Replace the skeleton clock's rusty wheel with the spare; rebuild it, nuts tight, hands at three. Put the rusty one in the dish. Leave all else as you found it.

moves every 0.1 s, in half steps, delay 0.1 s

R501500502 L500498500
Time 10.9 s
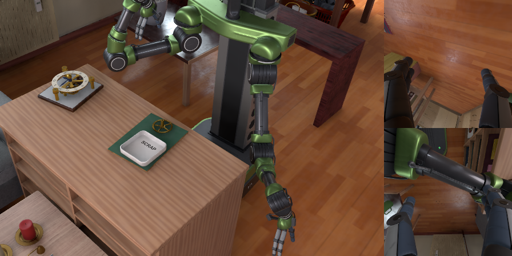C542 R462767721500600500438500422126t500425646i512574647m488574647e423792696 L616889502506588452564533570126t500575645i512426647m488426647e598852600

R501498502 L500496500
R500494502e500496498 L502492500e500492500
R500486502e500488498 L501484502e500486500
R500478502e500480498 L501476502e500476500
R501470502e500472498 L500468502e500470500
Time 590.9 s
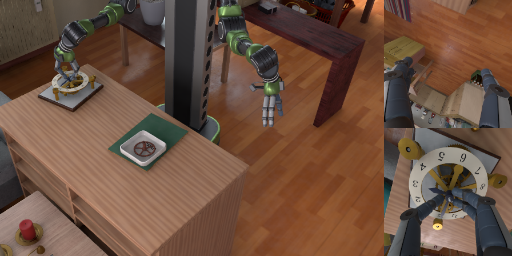C542 R373796661504600495600496491015t500484644i512516646m488516646e431739738 L589755550515588454549533580126t500575645i512426647m488426647e553718644

R520458529
R537472552501500502500m500504500
R554496576503500503500
R565518593505502503500
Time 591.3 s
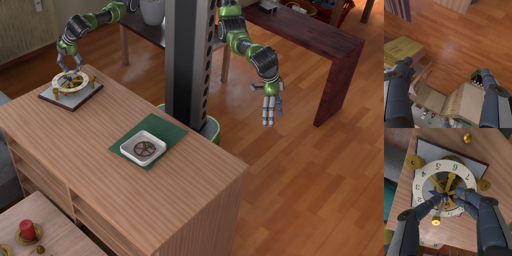C542 R378790667503600496600497491026t500478645i512521647m488521647e434740742 L589755550515588454549533580126t500575645i512426647m488426647e553718644

R570534598505502503500
R568546596
R561560584504500501500
R546568566504500501500
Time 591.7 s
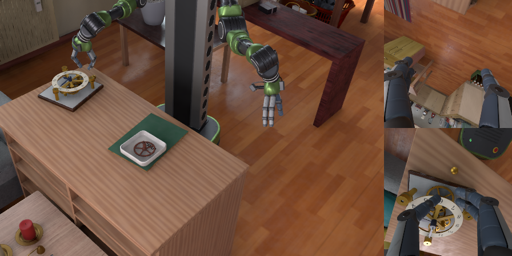C542 R390796684501600498600499490027t500478645i512522647m488522647e443741759 L589755550515588454549533580126t500575645i512426647m488426647e553718644

R527564541
R513548522
R504528507
hold
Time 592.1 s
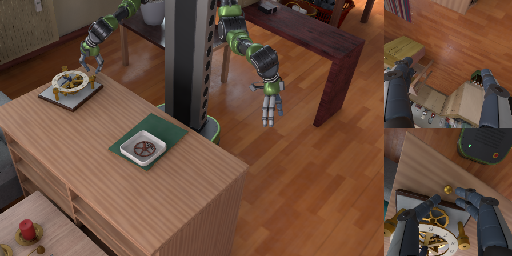C542 R395806691500600500600500490027t500478645i512522647m488522647e447740768 L589755550515588454549533580126t500575645i512426647m488426647e553718643

hold
hold
R497510503
R495522503
R496532501500502500500
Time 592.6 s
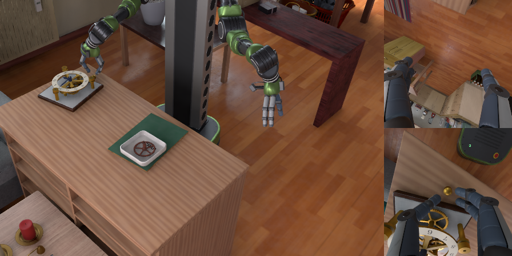C542 R395808691500600500600500490027t500478645i512522647m488522647e447740768 L589755550515588454549533580126t500575645i512426647m488426647e553718643

R498534501
R498528501
R500520502
R500512502
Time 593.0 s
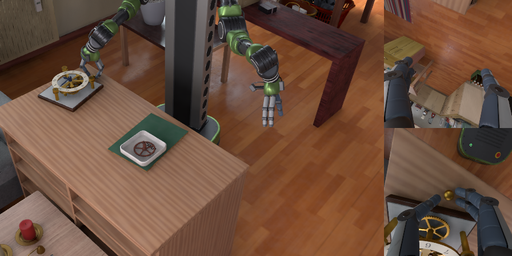C542 R394813691500600500599500489027t500478645i512522647m488522647e446740766 L589755550515588454549533580126t500575645i512426647m488426647e553718643

R500504502
hold
Rt500504500i500496500m500496500
Rt500505500i500495500m500495500
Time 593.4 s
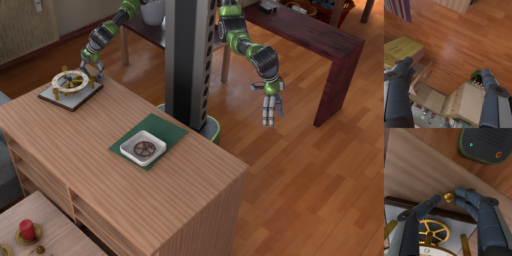C542 R394815691500600500599500489027t500478645i512522647m488522647e446740766 L589755550515588454549533580126t500575645i512426647m488426647e553718643

Ri500495500m500495500
Rt500505500i500495500m500495500
Rt500505500i500495500m500495500
Rt500505500i500495500m500495500
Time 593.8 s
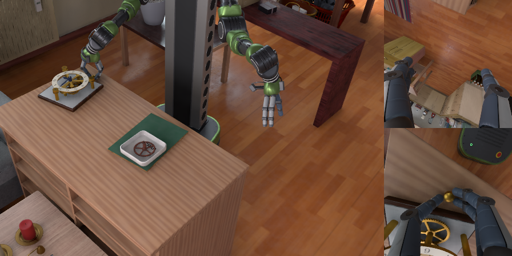C542 R394815691500600500599500489016t500483646i512516647m488516647e446740766 L589755550515588454549533580126t500575645i512426647m488426647e553718643

Rt500500499i500497500m500499500
Rt500504498i500497498m500497498
Rt500508497i500495498m500494498
Rt500511496i500493497m500493497
hold
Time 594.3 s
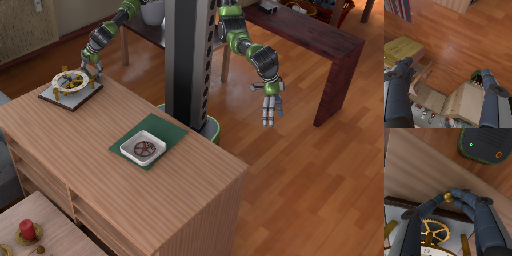C542 R394815691500600500599500489012t500484645i512514646m488515647e446740766 L589755550515588454549533580126t500575645i512426647m488426647e553718643

Rm500492497
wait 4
R500502502
hold
hold
R500480502
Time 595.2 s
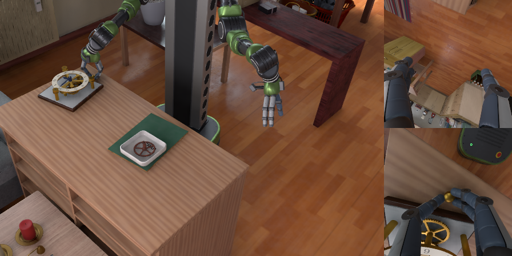C542 R394815691500600500599500489012t500485645i512514646m488514646e446740766 L589755550515588454549533580126t500575645i512426647m488426647e553718643

R498458500500498500500
R494428492500494502500
R489412487500486500500
R480414473500476500500
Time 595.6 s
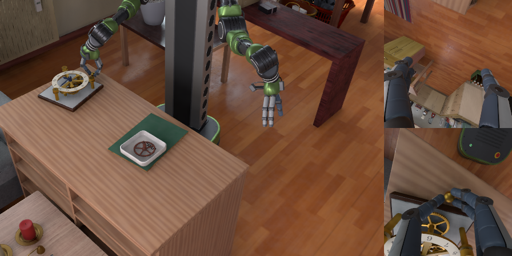C542 R394809690500600500600500491012t500485645i512514646m488514646e446740767 L589755550515588454549533580126t500575645i512426647m488426647e553718643

R470430460500466500500
R464450453500458500500
R460466450500456500500
R461474448500454500500
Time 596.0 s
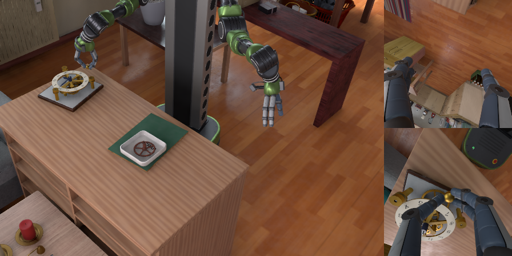C542 R390795684500600500600500510012t500485645i512514646m488514646e445740763 L589755550515588454549533580126t500575645i512426647m488426647e553718643

R463476448500456500500
R462476450498456500500
R462476450498456500500
R460478450498454500500
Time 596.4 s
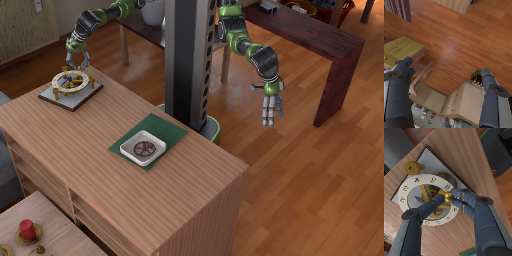C542 R383791674500600500593500537012t500485645i512514646m488514646e441741756 L589755550515588454549533580126t500575645i512426647m488426647e553718643

R462482450500456500500
R465484455500460502500
R472488463498466501500
R481502475498476500500
